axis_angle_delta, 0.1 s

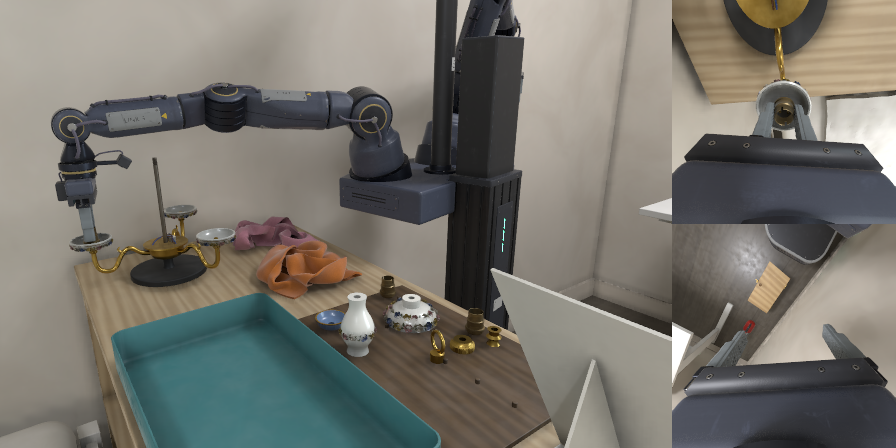R 43 -439 346, 0 0 -100, 87 50 0, 110. L 304 800 127, 0 1 -100, -93 37 0, 28. Base. Camera -748 1102 430, 68 -67 -29, -70 -71 -2

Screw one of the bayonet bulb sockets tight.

right position: 0.0 0.0 0.0
left position: 0.0 -0.1 0.0; rotation: 0.00 0.02 -1.00 30.2; gripper: 0.1
base: 0.0 0.0 0.0
